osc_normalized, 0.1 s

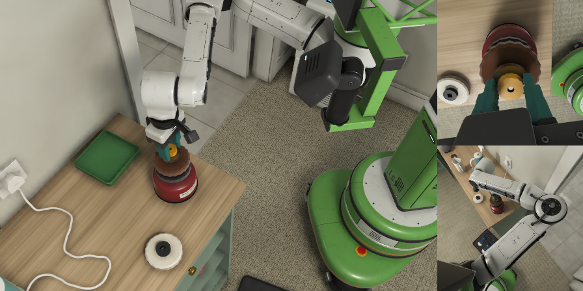R 790 73 181, 0 0 -100, -62 -79 1, 36. Base. Camera 748 694 1080, -8 -56 -82, -99 14 0

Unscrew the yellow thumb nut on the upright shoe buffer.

[0.000, 0.000, 0.000, 0.000, 0.000, 0.000, 0.98, 0.000, 0.000, 0.000]
